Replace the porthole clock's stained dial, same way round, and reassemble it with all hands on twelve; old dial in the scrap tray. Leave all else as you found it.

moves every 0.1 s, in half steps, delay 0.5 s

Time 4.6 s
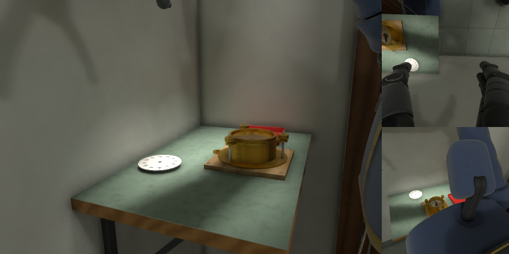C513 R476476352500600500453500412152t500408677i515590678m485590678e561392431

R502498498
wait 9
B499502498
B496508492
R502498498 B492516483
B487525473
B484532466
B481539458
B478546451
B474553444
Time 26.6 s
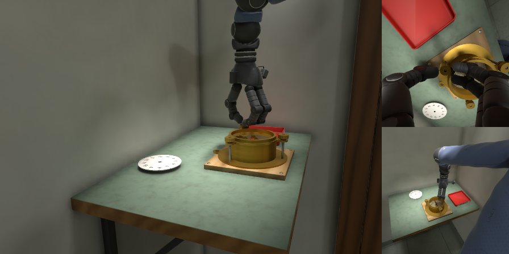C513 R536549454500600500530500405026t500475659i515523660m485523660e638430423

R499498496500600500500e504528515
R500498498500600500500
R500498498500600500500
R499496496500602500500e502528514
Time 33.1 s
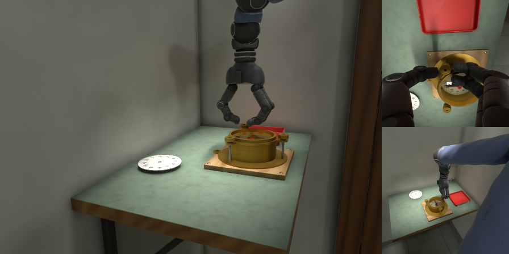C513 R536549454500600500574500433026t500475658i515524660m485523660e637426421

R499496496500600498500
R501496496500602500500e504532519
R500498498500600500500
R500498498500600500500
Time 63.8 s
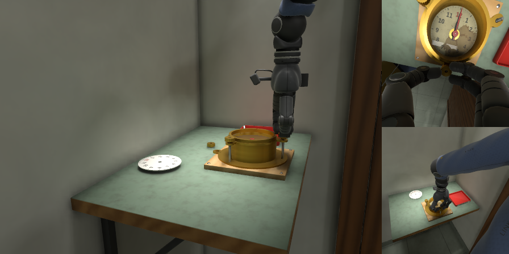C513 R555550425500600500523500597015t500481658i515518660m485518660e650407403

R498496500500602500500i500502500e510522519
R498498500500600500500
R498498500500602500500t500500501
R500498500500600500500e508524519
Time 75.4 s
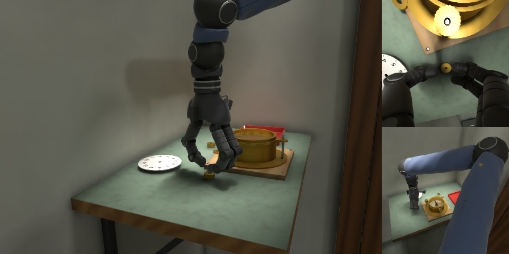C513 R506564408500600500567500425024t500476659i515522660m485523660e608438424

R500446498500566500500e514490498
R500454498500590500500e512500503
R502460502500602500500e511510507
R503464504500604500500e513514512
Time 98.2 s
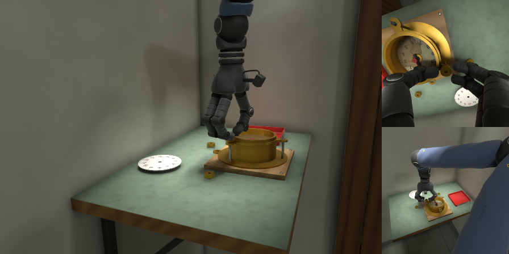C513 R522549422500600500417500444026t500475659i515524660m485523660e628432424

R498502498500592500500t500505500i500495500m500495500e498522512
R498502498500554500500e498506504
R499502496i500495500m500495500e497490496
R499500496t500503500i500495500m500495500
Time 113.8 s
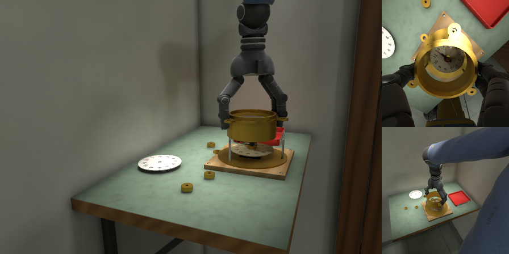C513 R534537426500600500598500517119t500429676i515570678m485570678e638410407

R456504390e447500491
R465536413e445516507
R475572442e444536527
R487590472e453550538
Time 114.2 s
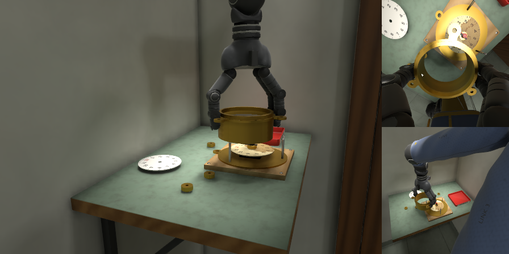C513 R526536406500600501599500517119t500429676i515570678m485570678e630406403

R495586489e463550538
R499562494e476538529
R499538496e484526518
R501520496
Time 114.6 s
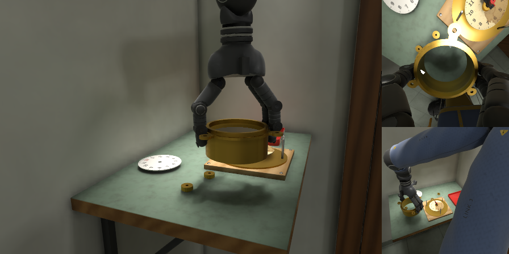C513 R518544388500600501598500517119t500429676i515570678m485570678e617408404

R500512498
R498504498
hold
hold
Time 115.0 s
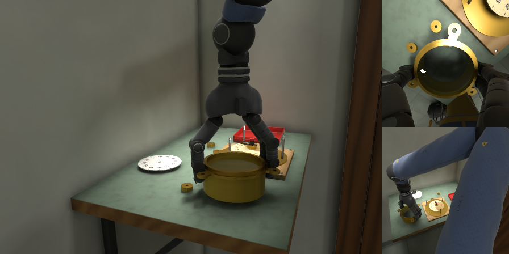C513 R517559387500600500598500517119t500429676i515570678m485570678e611416409

R500498498
hold
hold
Rt500516502i500486501m500486501
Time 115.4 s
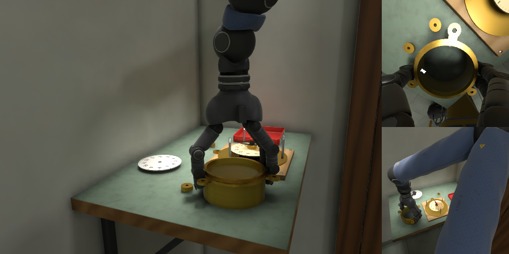C513 R517561386500600500598500517119t500428676i515570678m485569678e610417410

Rt500505501i500495501m500495501
R498496498t500499500i500501500m500501500
Rt500498500i500502500m500502500
R498494498t500498500i500503500m500503500
R500492498t500497500i500504500m500504500
R500488498t500490500i500511500m500511500
R498480498i500508500
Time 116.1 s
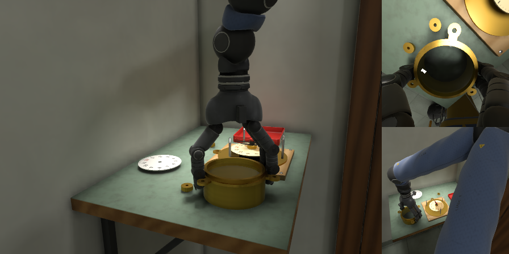C513 R517560386500600500598500517122t500427676i515571678m485571678e610417410

R498466498t500495500i500505500m500506500
R498454498
R500450498
R498454498e516476482
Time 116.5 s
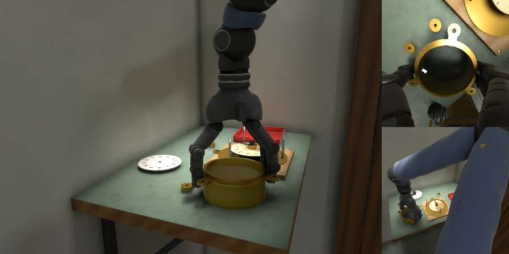C513 R517559387500600500598500517133t500421676i515577678m485577678e611417410

R498470498
hold
hold
hold
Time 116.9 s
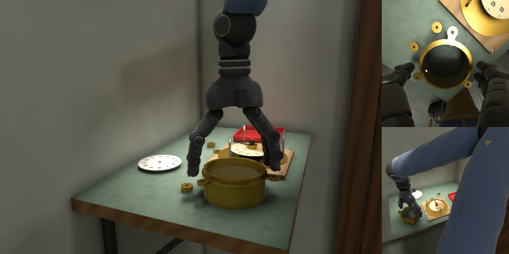C513 R517551387500600500598500517144t500416676i515583678m485583678e615413407

hold
hold
R501500496
hold
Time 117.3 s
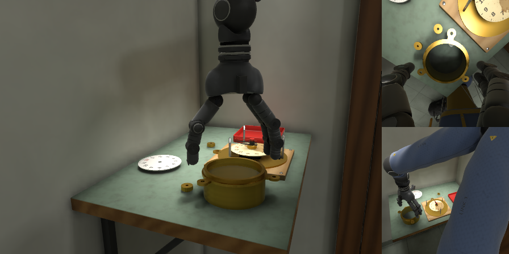C513 R517547387500600500598500517144t500416676i515583678m485583678e616410405

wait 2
R498486498t500509500i500492500m500491500
R498472498500498500500t500513500i500488500m500488500
R498458498500492500500t500511500i500489500m500488500
R502454502500488500500t500506500i500489500m500488500
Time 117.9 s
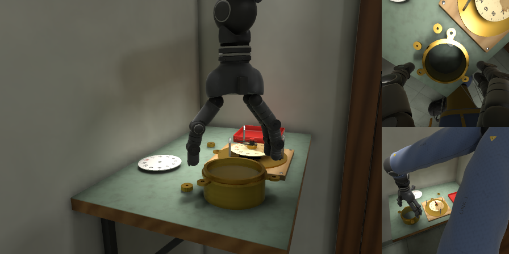C513 R518548386500600500598500517144t500416676i515583678m485583678e616410405

R508456519502482500500t500504500i500489500m500488500
R514466536500478500500t500504500i500489500m500488500
R520480553500474498500t500506500i500489500m500488500e531490494
R522492561500474498500t500508500i500489500m500488500e529494498
R524496564500472500500t500509500i500488500m500488498e528496502
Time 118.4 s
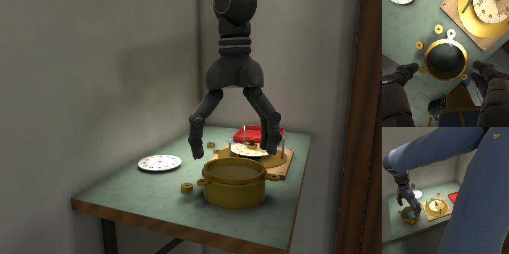C513 R517542387500600500598500521119t500429676i515571678m485570678e619407402

R524498562500470500500t500509500i500488495m500488492e526500503
R524498562502468500500t500509500i500488490m500488487
R524498562502468500500t500509500i500487483m500488485
R526498564502468500500t500510497i500489487m500489490
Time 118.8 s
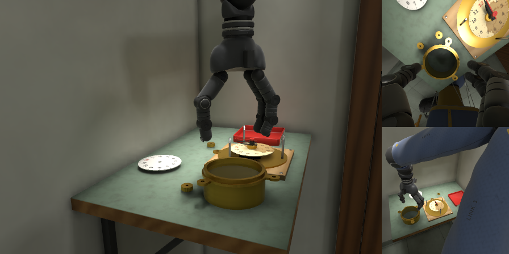C513 R521536395500600500593500537099t500434677i515557678m485555678e626404401

R524498564502468498500t500512490i500490492m500490495
R524498562502468498500t500512486i500490498m500491499
R524498564502468500500t500512485i500488499m500487499e510498499
R524504562500470500500t500510491i500488500m500489500e510500501
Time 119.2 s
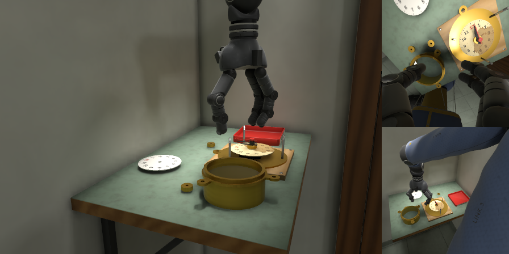C513 R527536409499600499582501557071t500446677i515540671m485538668e631404401

R521512555500474500500t500508496i500495500m500495500e505508509
R514530536502478498500t500506500i500495500m500497500e504528529
R506544517502480500500t500505500e502544545
R501546504502484500500t500507500e499540540
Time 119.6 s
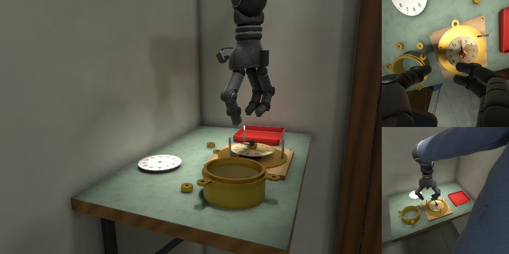C513 R532536423500600500567500574043t500461665i515527660m485526660e635404401

R500538498502488500500t500507500i500499500e495526526
R499526496502492500500t500506500
R499518496t500505500
R498512498500498500500t500501499i500499499m500498499
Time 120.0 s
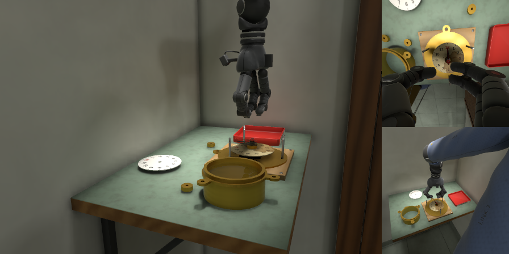C513 R536541433500600500552500585024t500471659i515518660m485518660e636409406

R498510498t500504497i500496498m500496498
Rt500502500i500501500m500500501
Ri500501501m500501501
Rm500502501
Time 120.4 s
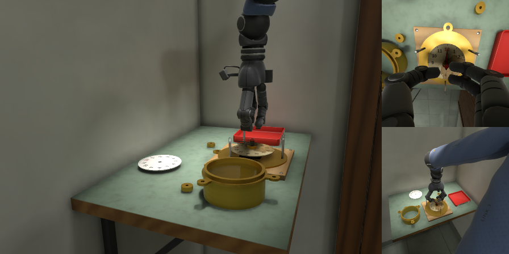C513 R537549434500600500545500589015t500479659i515516660m485517660e635412409

hold
hold
R501510496
R502522496500498500500
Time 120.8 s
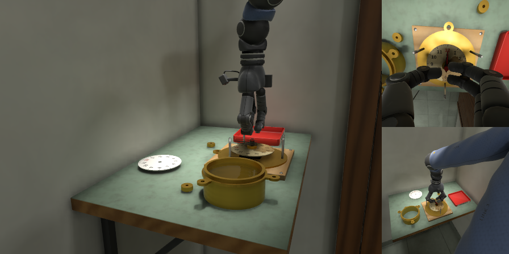C513 R536551434500600500544500590011t500482658i515515659m485515660e635413410

R502524496
R500516498
R498510498
R498506498
hold
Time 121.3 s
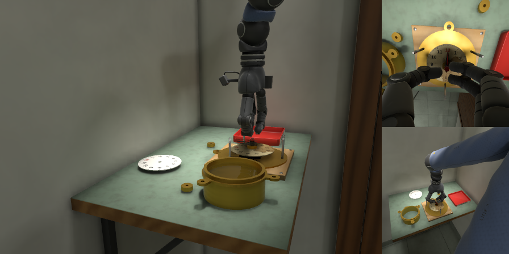C513 R537554433500600500544500590012t500482659i515516660m485516660e635414411

hold
Rt500505500i500496500m500496500
Ri500495500m500495500
Rt500505500i500495500m500495500
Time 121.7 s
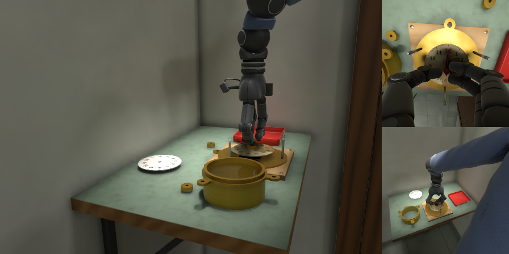C513 R537556433500600500544500590012t500482659i515516660m485516660e634416413

Rt500504500i500495500m500495500
Rt500501500i500499500m500499500
Rt500501498i500497498m500497498
hold
R498494498t500503498i500496498m500496498
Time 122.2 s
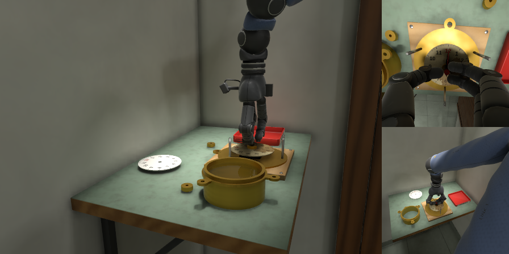C513 R537556433500600500544500590004t500486659i515513660m485513660e634416413

R499490496m500497499
R499486496
R498482498
R500480498m500496498
R500484498m500497498
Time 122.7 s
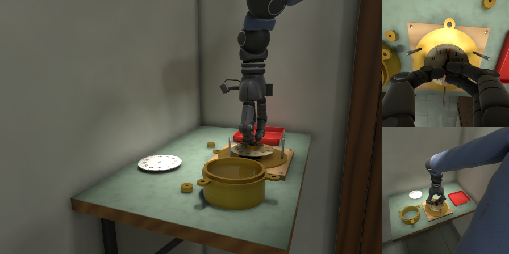C513 R537556434500600500544500590000t500488658i515510660m485510660e634416412

R500486498
R498484498
R498484498
R498484498
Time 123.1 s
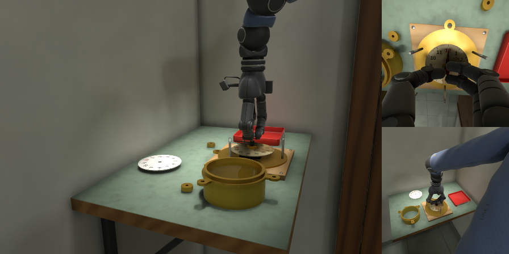C513 R537553433499600500544500590000t500489657i515510660m485511661e635415411

R498486498
R498490498
hold
hold
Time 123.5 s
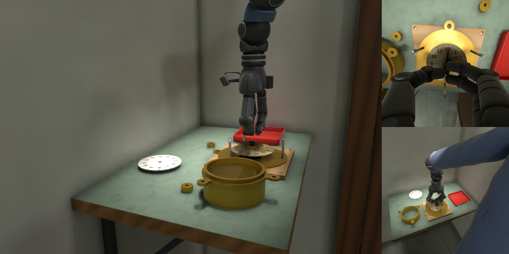C513 R537550433500600500544500590000t500489657i515510660m485510661e636413410

hold
hold
hold
R490482515500502498500
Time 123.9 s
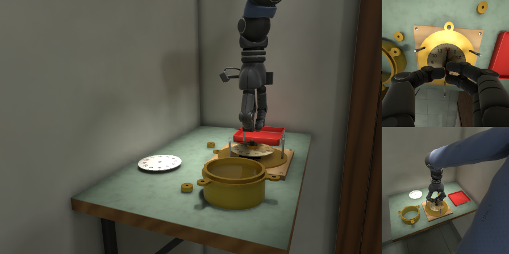C513 R537549433500600500544500590000t500489657i515510660m485510661e636413410

R477470535500506498500
R460472563500512500500e460504501
R451486585500518500500
R443494600502522500500
R441498603502526500500e437558538
R439498603502528500500e432566542
R441500601502528500500
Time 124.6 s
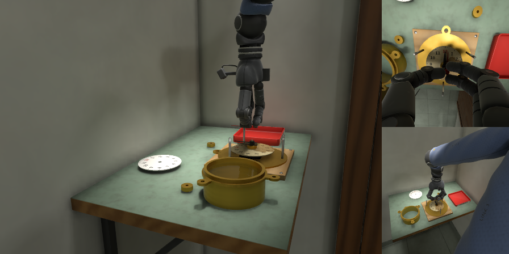C513 R534545439500600500546500589000t500489657i515510660m485510661e631412409

R441500601502528500500
R441510599504528501500e410570525
R456548573504526499500e437590538
R475584541502522500500
